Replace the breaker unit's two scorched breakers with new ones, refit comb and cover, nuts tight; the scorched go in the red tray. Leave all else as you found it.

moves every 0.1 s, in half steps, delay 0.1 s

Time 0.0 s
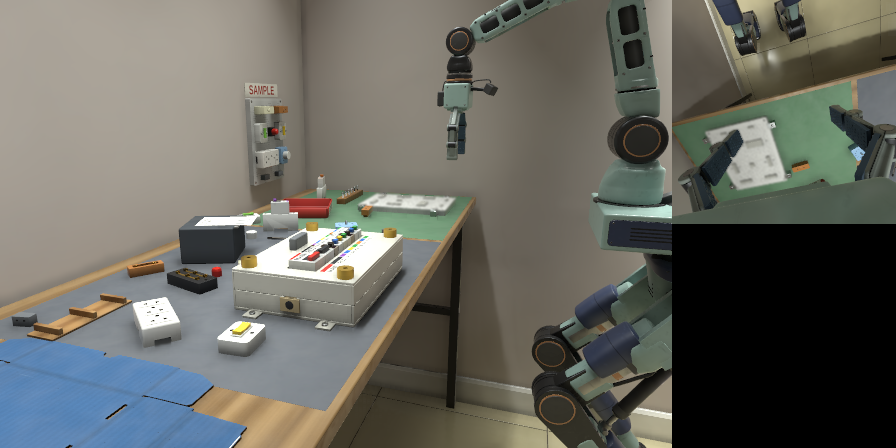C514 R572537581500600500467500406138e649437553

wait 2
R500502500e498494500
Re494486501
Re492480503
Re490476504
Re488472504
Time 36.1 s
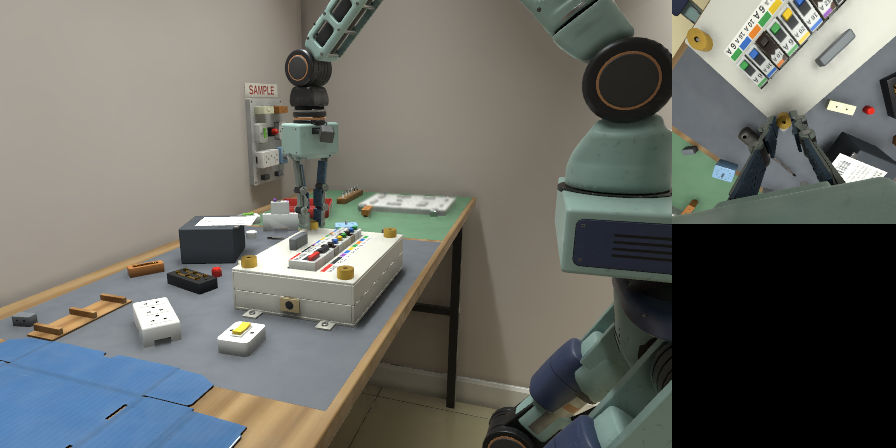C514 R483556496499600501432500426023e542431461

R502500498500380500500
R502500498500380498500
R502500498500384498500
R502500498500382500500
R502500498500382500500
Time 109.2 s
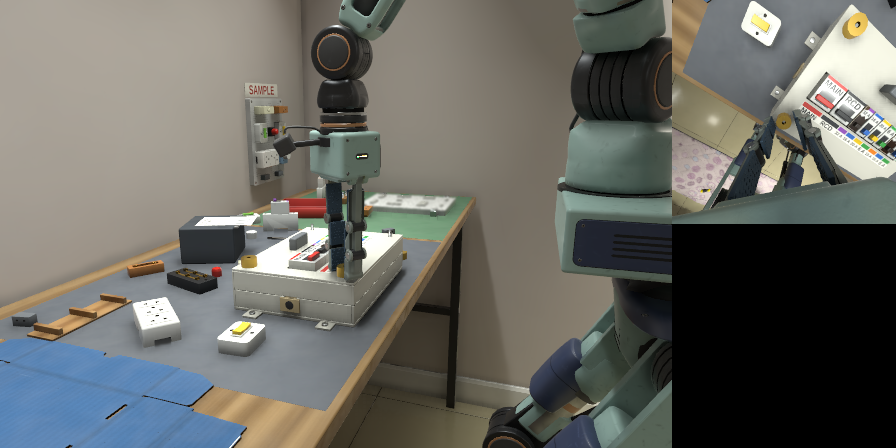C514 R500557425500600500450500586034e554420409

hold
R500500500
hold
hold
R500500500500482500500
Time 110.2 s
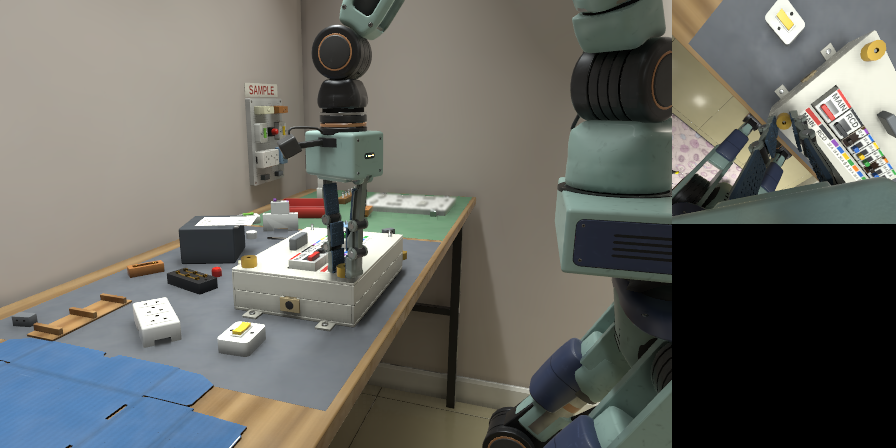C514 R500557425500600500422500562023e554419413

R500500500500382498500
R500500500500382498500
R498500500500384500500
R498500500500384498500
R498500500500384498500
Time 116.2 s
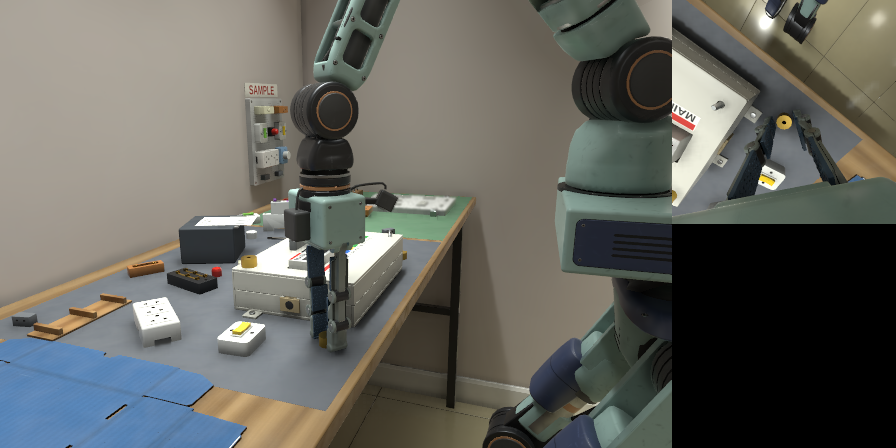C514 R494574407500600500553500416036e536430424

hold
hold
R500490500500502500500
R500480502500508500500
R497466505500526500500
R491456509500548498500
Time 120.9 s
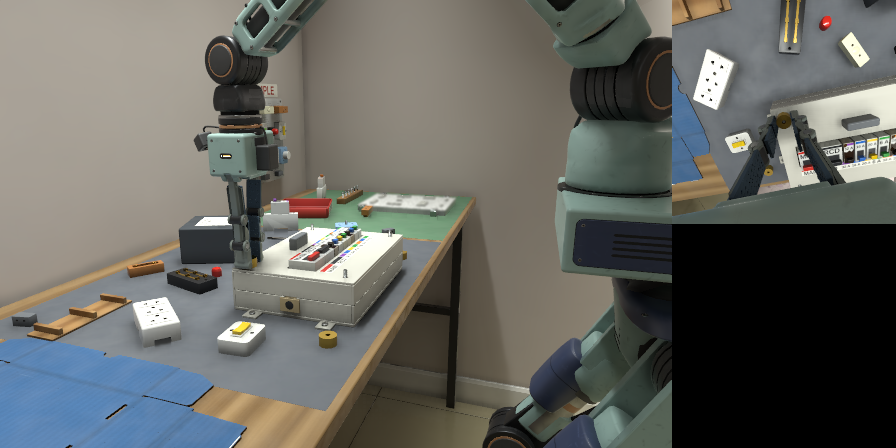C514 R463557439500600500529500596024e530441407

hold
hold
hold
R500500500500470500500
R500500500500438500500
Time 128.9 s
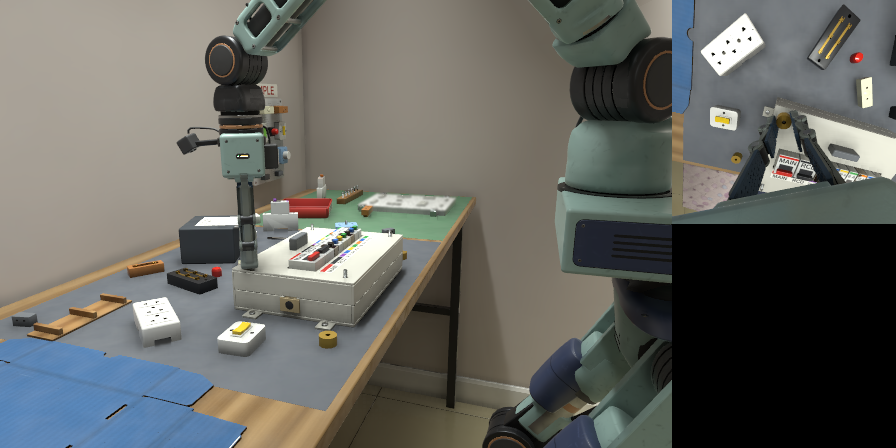C514 R463557439500600500479500598024e530439410

R500500500500494500500
R500500500500468500500
R500500500500438500500
R500500500500410500500
R500500500500390498500
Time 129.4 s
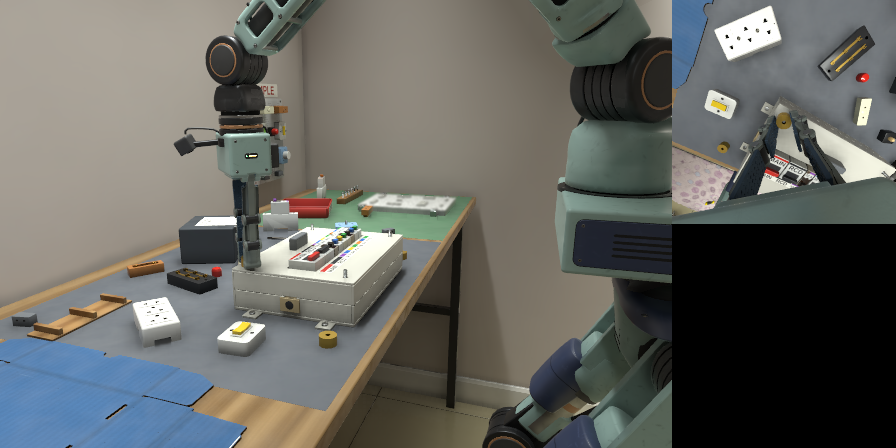C514 R463557439500600500449500586023e530438413

R500500500500382498500
R500500500498384498500
R500500500498384498500
R500500500498382498500
R500500500498380498500
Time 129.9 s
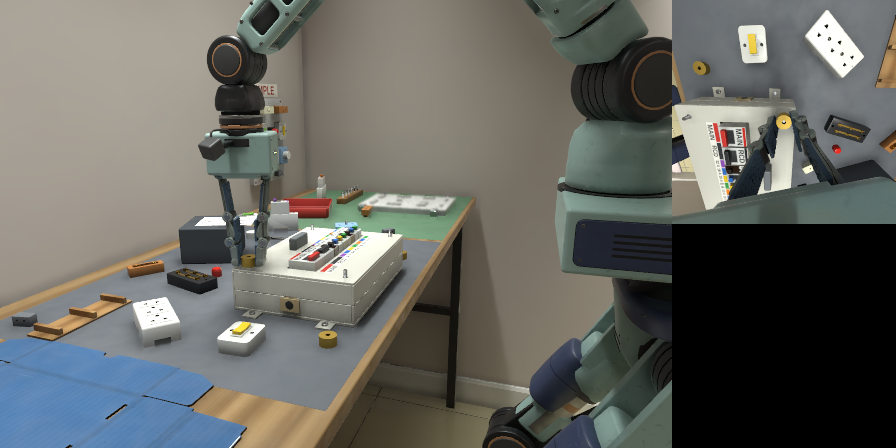C514 R462557439500600501400500494023e531435423

R502500500500382498500
R502500500500382498500
R502500500500384498500
R502500500500384498500
R502500500500382498500
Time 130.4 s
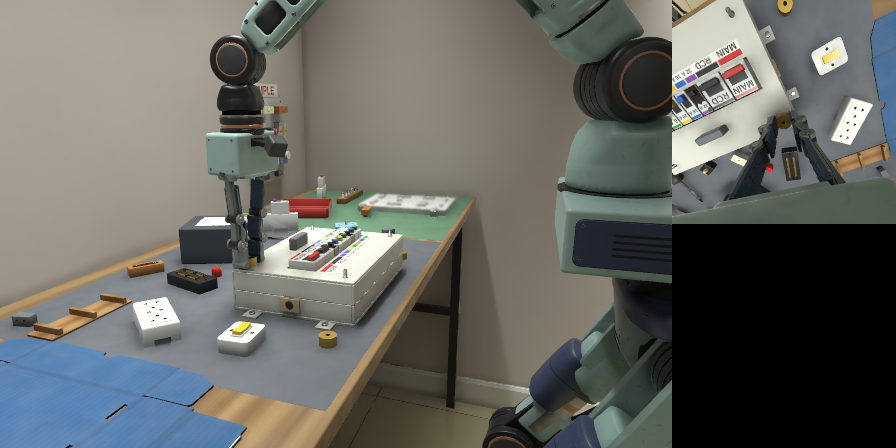C514 R462557440499600500461500408023e532434433

R502500500500382498500
R502502500500380498500
R502502500500382498500
R502502500500382498500
R502502500500382500500
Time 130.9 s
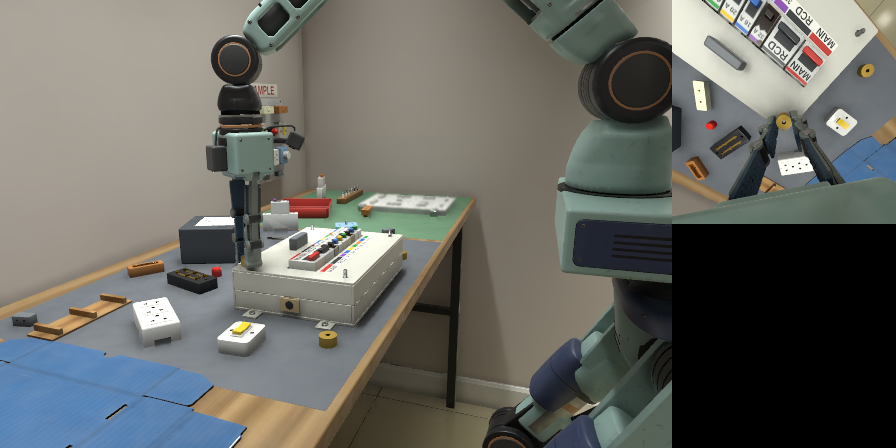C514 R462557440500600500566500424023e532435444

R502502500500384500500
R502500500500382500500
R502500500500380500500
R500500500498382500500
R500500500498384500500
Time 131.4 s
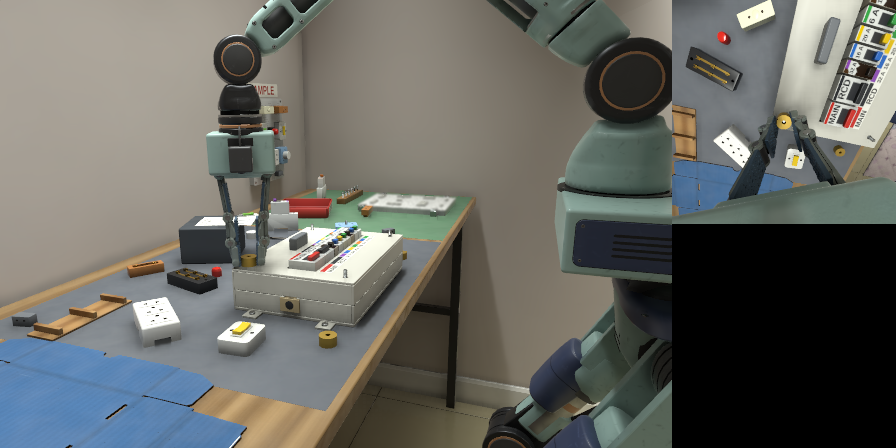C514 R462557440500600501597500525023e533437454

R500500500498382500500
R500500500498382500500
R500500500498382500500
R500500500498388500500
R500500500498404500500
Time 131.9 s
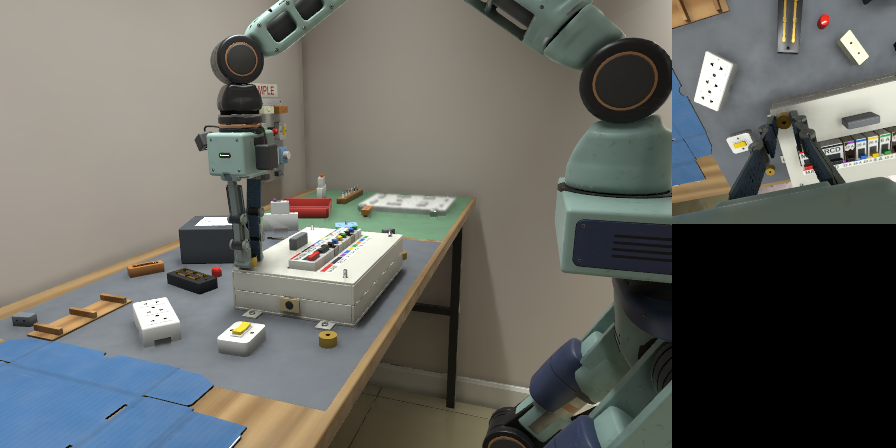C514 R462557440500600501522499598023e533442464

R500500500498428500500
R500500500498460500500
hold
hold
R500500498498500500510
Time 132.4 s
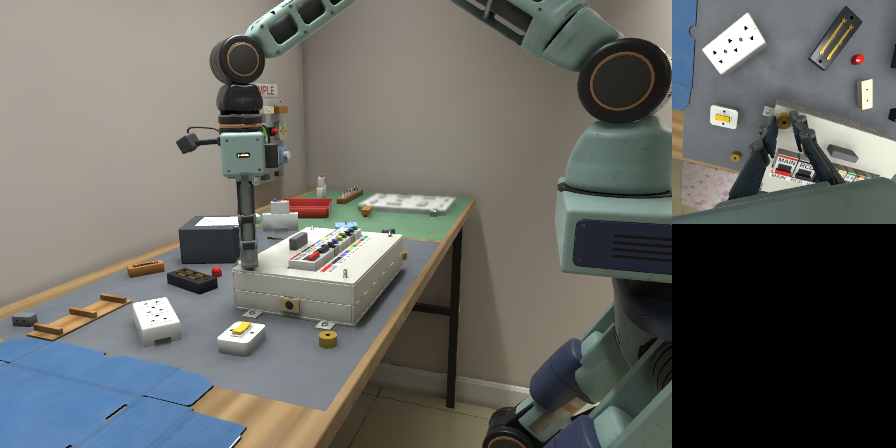C514 R462557441500600501478499597023e533445469

hold
R500500500
hold
R500500500500506500500
R500500500500532500500
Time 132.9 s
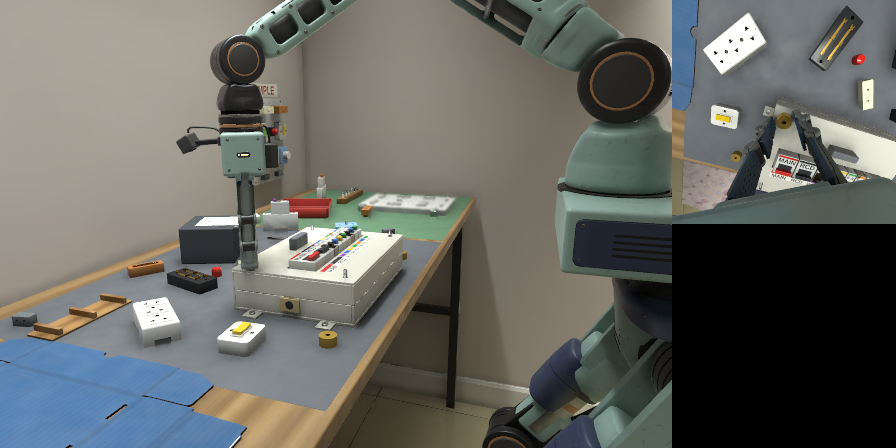C514 R462557440500600500478500598034e533445469

R500500500500564500500
R500500500500590500500
R500500498500610498500
R500500500500616498500
R500500500502618500500
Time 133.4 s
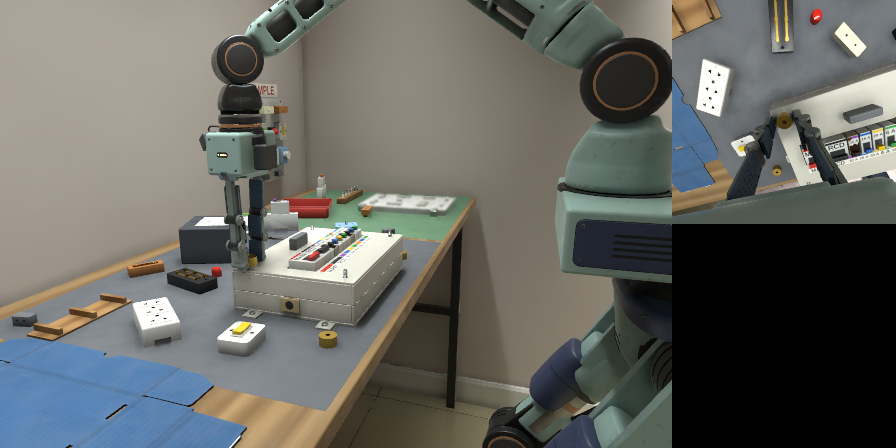C514 R462557440500600500552500586034e533441463

R500500500502616500500
R500500500502618500500
R500500500500616500500
R500500500500616500500
R500500500500618500500
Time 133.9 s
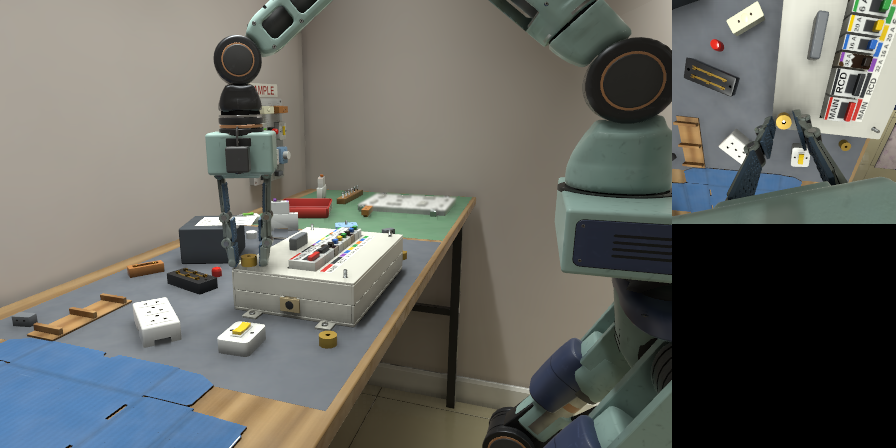C514 R462557440500600500600500504034e533437453

R500500500502620498500
R500500500502618498500
R500500500500618500500
R500498500500618500500
R500498502502620500500
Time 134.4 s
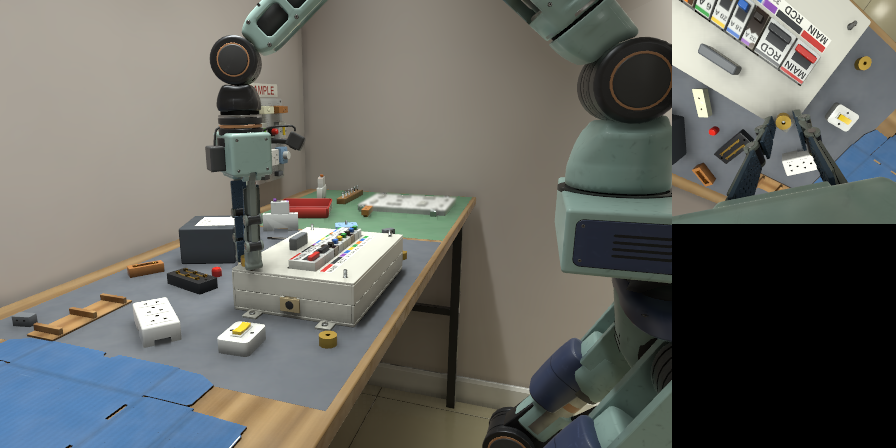C514 R462557440500600500538500407034e532435443

R500500500502616500500
R500500500500616500500
R500500500500618500500
R500500500502618500500
R502500500502616500500
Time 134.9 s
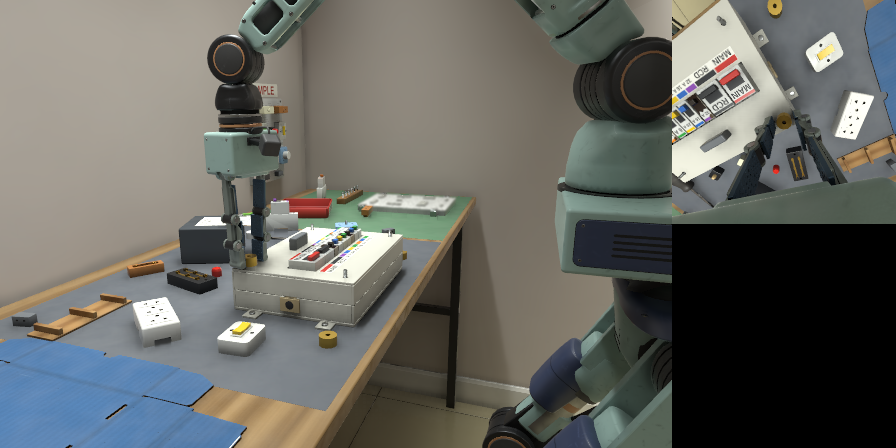C514 R462557440500600500442500418034e532434433

R500500500500616502500
R500500500500616502500
R500500500500618500500
R502502500500618500500
R500500500500618500500
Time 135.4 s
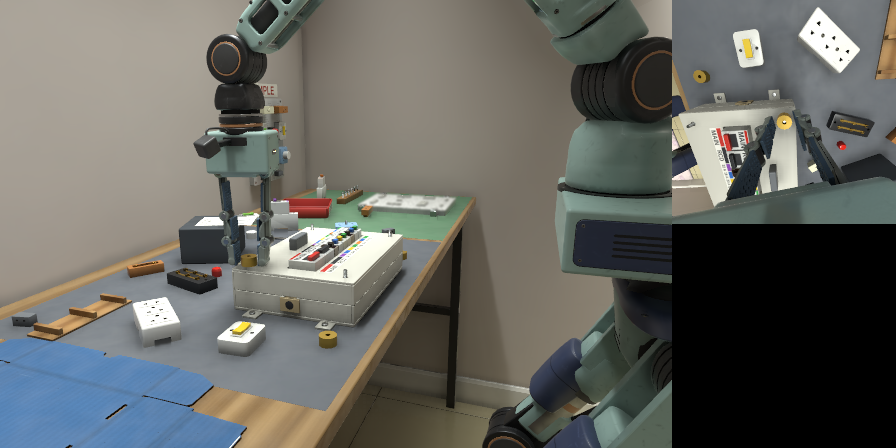C514 R462557439500600500403500526034e531435422

R500500500502616500500
R500500500502612500500
R500500500500594500500
R500500500500570500478
R500500500500538502500
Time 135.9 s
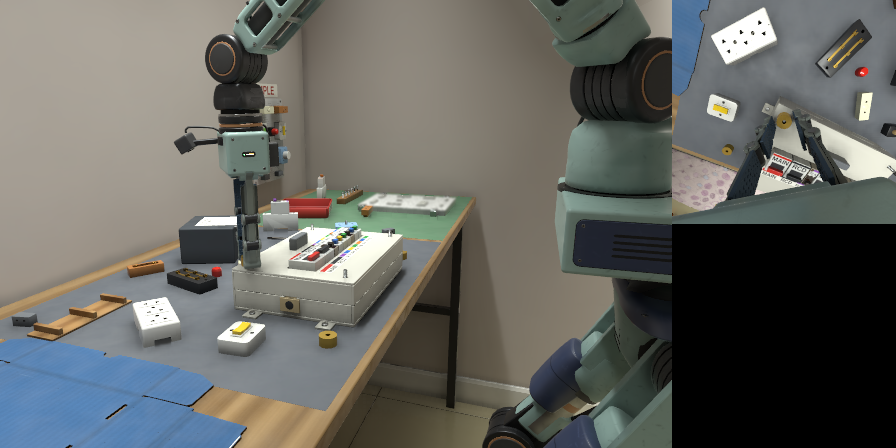C514 R463557439500600500468500595033e530438413

R500500500500512502500
R500498500500502500500
hold
hold
R500498500500494500500
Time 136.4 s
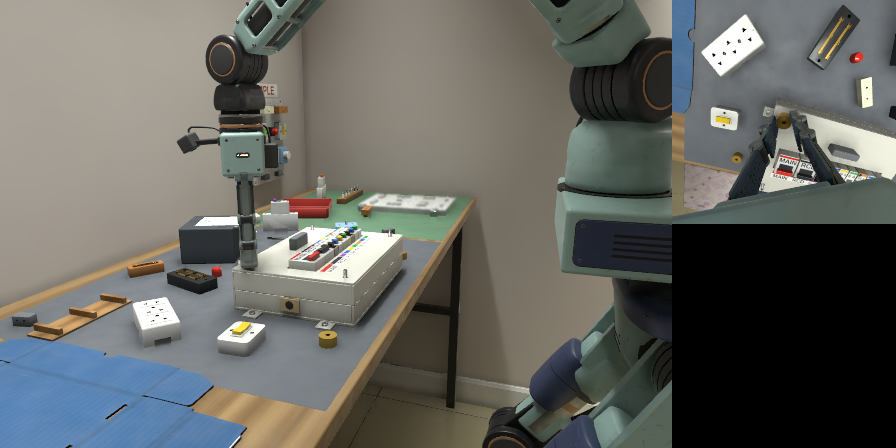C514 R463557439500600500479500598024e530439411

R500498500500468500500
R500500500500436500500
R500500500500408500500
R500500500500390498500
R500500500500384498500
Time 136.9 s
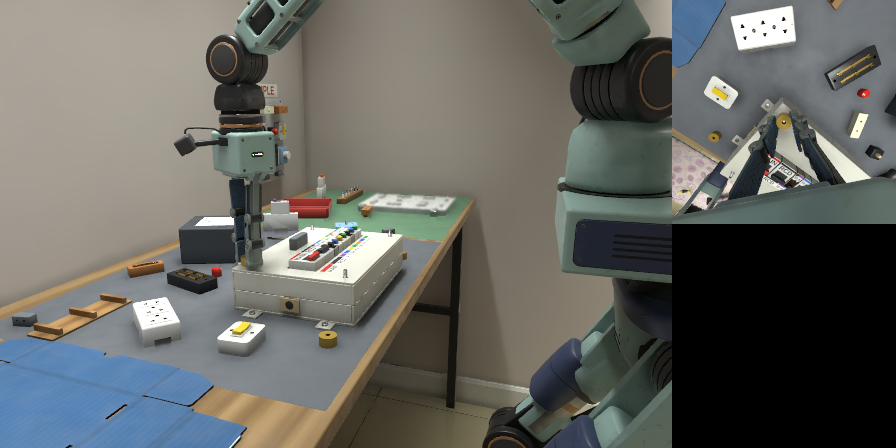C514 R462557439500600500432500573023e531437415

R502500500500382500500
R502500500498380500500
R502500500498382498500
R502500500500380498500
R502500500500382498500
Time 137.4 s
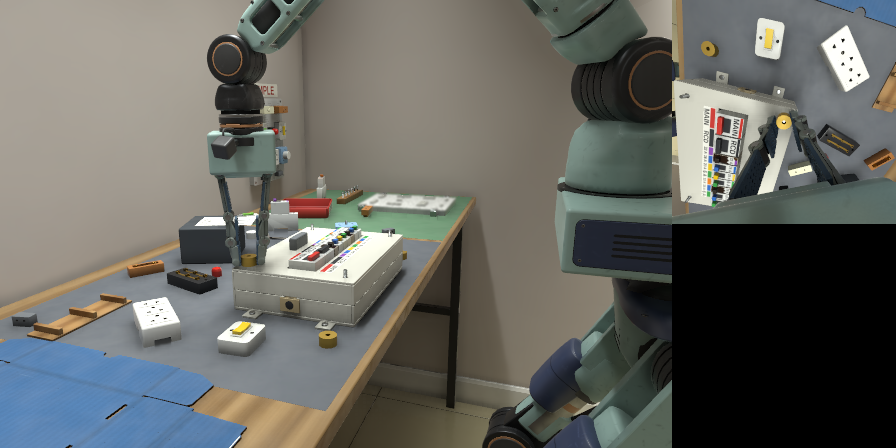C514 R462557439500600500404500472023e531435425

R502500500500382498500
R502500500500384498500
R502500500500382498500
R502500500500384498500
R502500500500384498500
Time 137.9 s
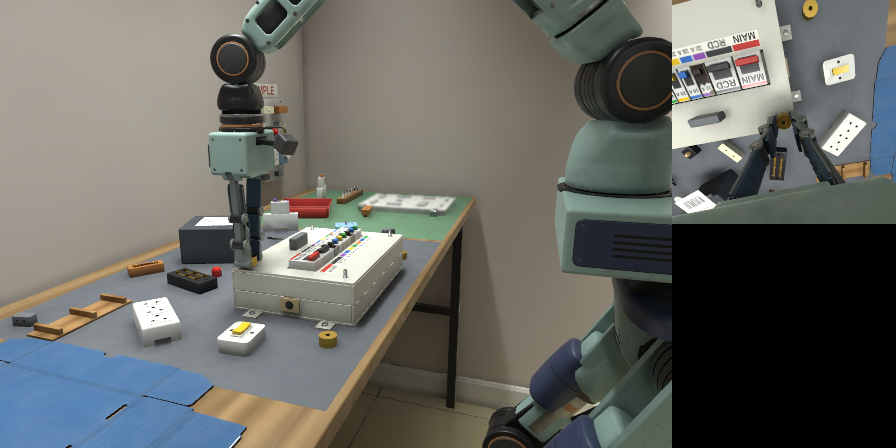C514 R462557440499600500472500404023e532434436

R502500500500382498500
R502500500500382498500
R502500500500382498500
R502500500500382500500
R502500500500382500500
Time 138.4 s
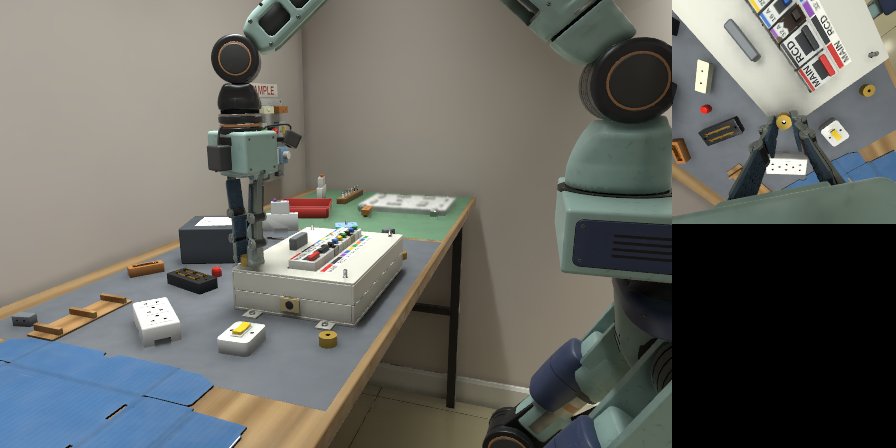C514 R462557440500600500580500440023e533435446

R502500500500380500500
R500500500500382500500
R500500500500384500500
R500500500498384500500
R500500500498382500500
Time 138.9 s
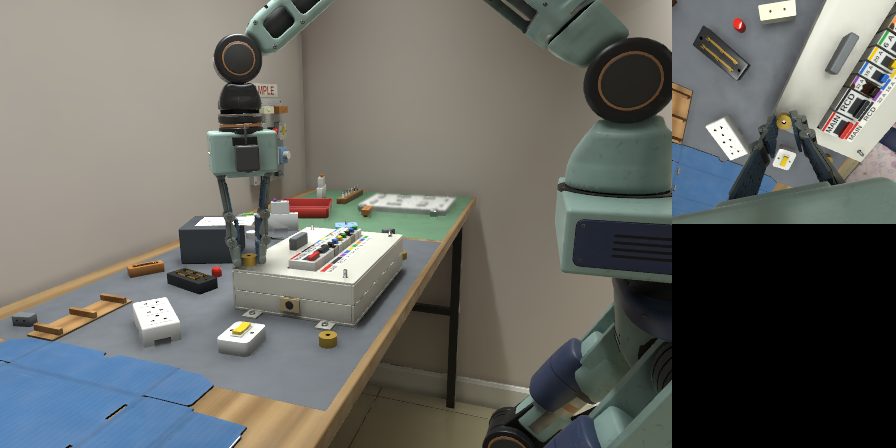C514 R462557440500600501594500535023e533438456

R500500500498382500500
R500500500498384500500
R500500500498386500500
R500500500498404500500
R500500500498428500500
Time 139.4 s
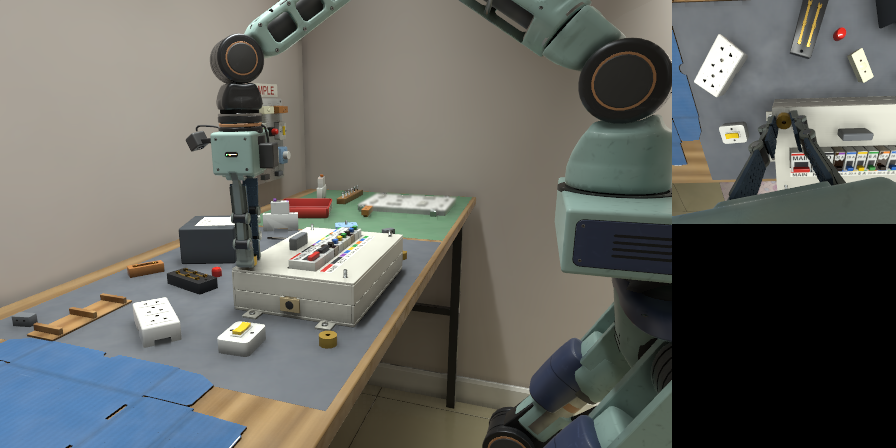C514 R462557440500600501512499599023e533443466

R500500500498462500500
R500500500498488500500
hold
hold
R500500500498500500510
hold
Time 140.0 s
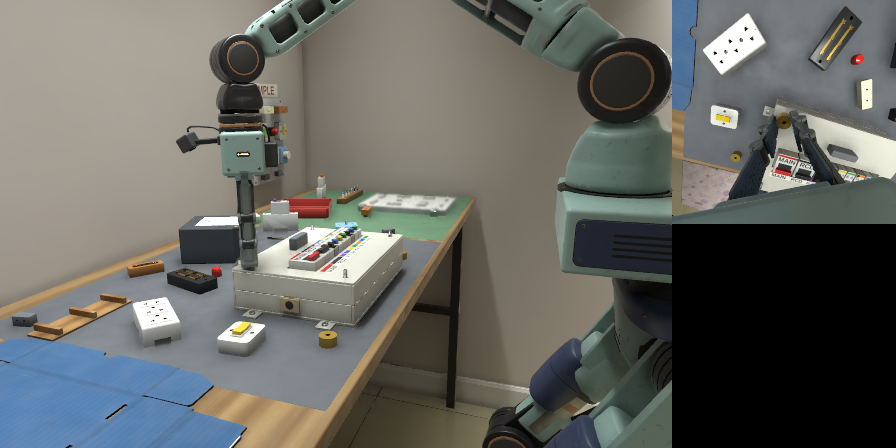C514 R462557441500600501478499597023e533445469

hold
hold
R500500500500518500500
R500500500500548500500
R500500498500578500500
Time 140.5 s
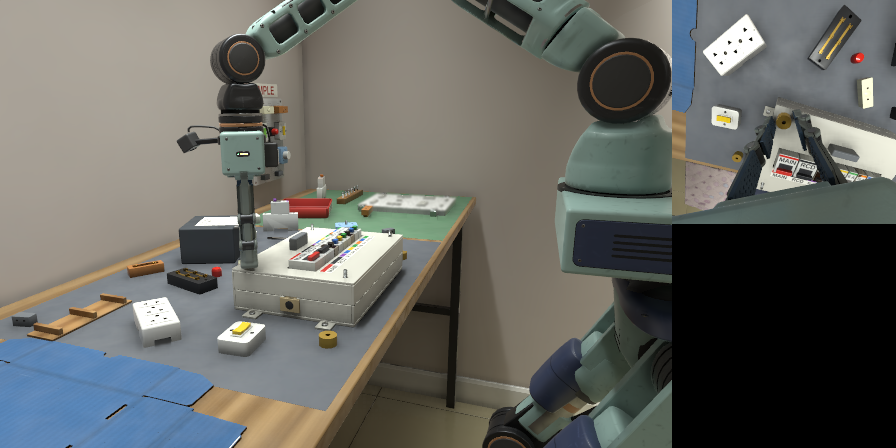C514 R462557441500600500483500599034e533444469

R502500500500602498500
R500500500500614498500
R500500500502616500500
R500500500502616500500
R500500498500618500500
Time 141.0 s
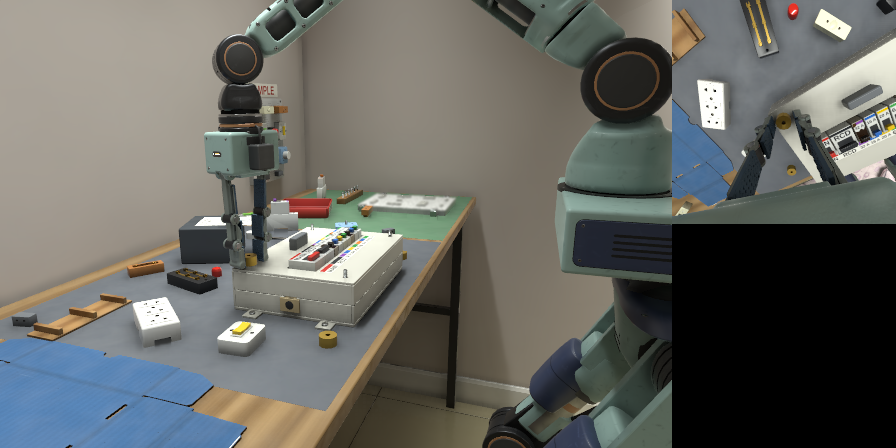C514 R462557440500600500560500580034e533439460

R500500500500618500500
R500500500502618498500
R500498500502614498500
R500500500500618500500
R500500500500616500500
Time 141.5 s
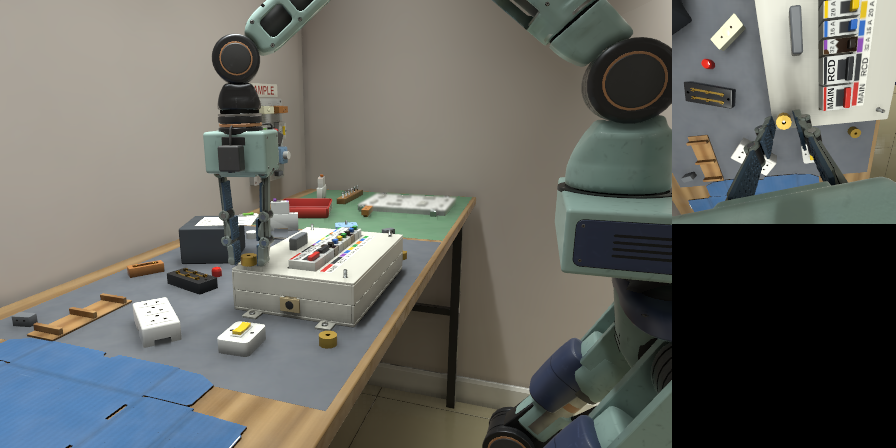C514 R462557440500600500596500471034e533436450

R500500500502616500500
R500500500502618500500
R500500500500618500500
R500500500500618500500
R500500500500616500500
